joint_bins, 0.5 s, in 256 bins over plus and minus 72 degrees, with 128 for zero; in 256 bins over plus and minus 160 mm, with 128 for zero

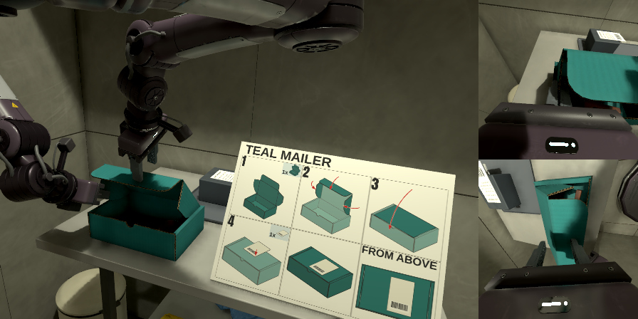R joints 89 37 -101 110 -56 -21 64, 507 -45 199, 38 26 -89, -92 0 -39, 50. L joints 87 16 -140 106 -22 -75 -20, 512 81 104, 87 0 -49, 1 -100 1, 2. Torso joints 840. Base. Camera -56 -432 454, 91 28 -32, 31 -95 7

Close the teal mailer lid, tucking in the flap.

123 128 125 127 138 118 120 116 128 128 128 128 128 128 128 1 128 128 128 128
